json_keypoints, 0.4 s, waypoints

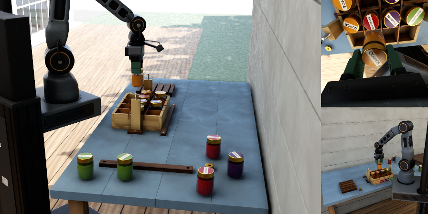R 333 -159 1014, 0 -1 -100, -78 -63 0, 47. Base. Camera -872 -1470 1492, 67 65 -34, 70 -72 1
{"arm": {"points": [332.6, -158.6, 1133.8, 359.1, -138.3, 1013.7, 306.9, -180.6, 1013.9]}, "base": [0.0, 0.0, 0.000]}

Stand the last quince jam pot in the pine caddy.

{"arm": {"points": [366.2, -95.1, 1106.4, 389.1, -78.2, 986.4, 342.9, -112.1, 986.5]}}
